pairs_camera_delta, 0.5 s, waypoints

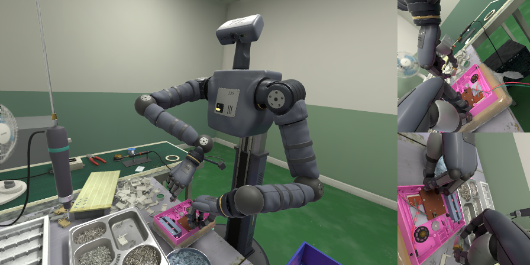R -89 235 679, -45 82 36, -33 22 -92, 10, tips 15 31 124, 15 67 125, 6 45 63, -10 43 56, -22 42 51. L 3 297 599, -34 89 31, 66 46 -60, 0, tips 15 -38 125, 21 -51 126, 4 -51 126, -13 -47 121, -28 -49 109. Camera 497, 6 -96 -26

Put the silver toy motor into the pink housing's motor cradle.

R: position x=+1 y=+3 z=-14 rotation rx=+2.4 ry=-20.5 rz=-6.9 grip=-10 thumb thumb_x=+2 thumb_y=+11 thumb_z=-3 index index_x=+2 index_y=-12 index_z=-3 middle middle_x=+0 middle_y=-1 middle_z=+0 ring ring_x=+0 ring_y=+0 ring_z=+0 little little_x=+1 little_y=-1 little_z=+0 | L: position x=+0 y=+0 z=+0 thumb thumb_x=+1 thumb_y=-10 thumb_z=-3 index index_x=+0 index_y=+3 index_z=-1 middle middle_x=+0 middle_y=+3 middle_z=-1 ring ring_x=+0 ring_y=-1 ring_z=+1 little little_x=+0 little_y=+0 little_z=+0
